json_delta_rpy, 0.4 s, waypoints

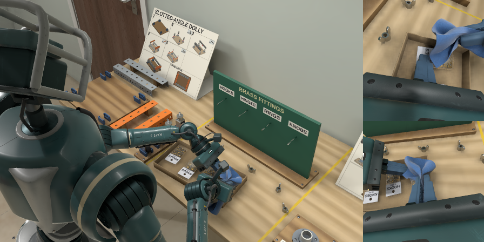R 461 -179 75, 78 11 -62, 15 -99 1, 5. L 516 -130 26, 9 -75 -65, -99 -12 0, 0. Base. Camera -187 -682 1058, 52 55 -65, 69 -72 -6

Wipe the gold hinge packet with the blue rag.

{"right": {"position": {"x": -9.5, "y": 20.8, "z": -41.5}, "rotation": {"roll": 0.0, "pitch": 0.0, "yaw": 3.7}, "grip": 0.06}, "left": {"position": {"x": 0.2, "y": 0.3, "z": -6.3}, "rotation": {"roll": 0.1, "pitch": -0.3, "yaw": 0.0}}, "base": {"forward": 0.0, "left": -0.2, "turn_left": 0.0}}
